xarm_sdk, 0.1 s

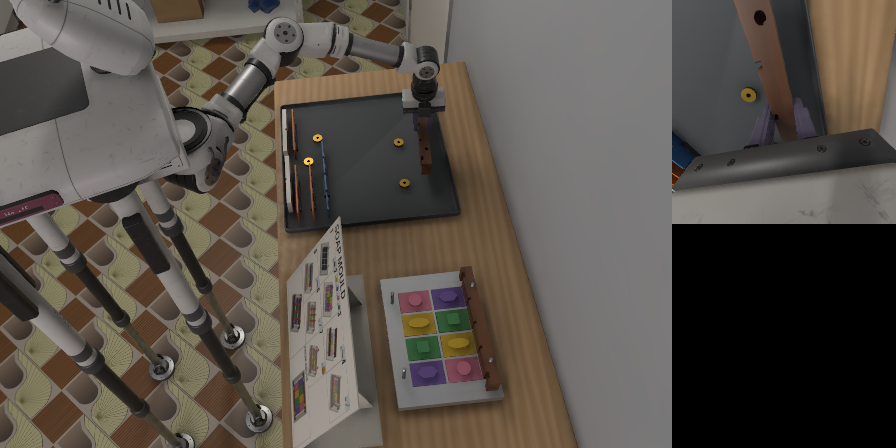R 858 121 89, 2 0 -100, 93 -37 2, 26. Base. Camera 279 -918 1336, 16 55 -82, 93 -37 -7
arm.set_servo_cartesian([858.4, 120.9, 89.4, 179.1, -0.2, 68.0])
arm.set_gripper_position(199)
base.move(0.0, 0.0, 0.0)

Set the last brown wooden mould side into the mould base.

arm.set_servo_cartesian([851.7, 110.3, 122.4, 179.1, -0.2, 64.5])
arm.set_gripper_position(130)
base.move(-0.2, 0.0, 0.0)
